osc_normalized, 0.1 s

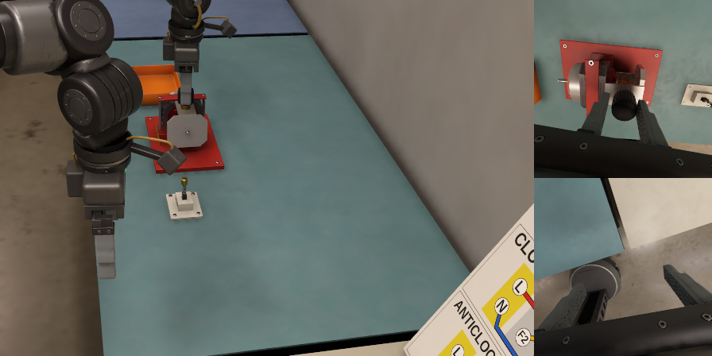R 451 -412 236, 0 0 -100, 0 -100 0, 110. L 578 181 138, 0 0 -100, -4 -100 0, 38. Camera 507 -1218 868, 15 82 -55, 99 -13 7

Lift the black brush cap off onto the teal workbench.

[0.000, 0.000, 0.000, 0.000, 0.000, 0.000, -1.00, 0.002, 0.003, -0.001, -0.001, -0.001, -0.318, 0.31]
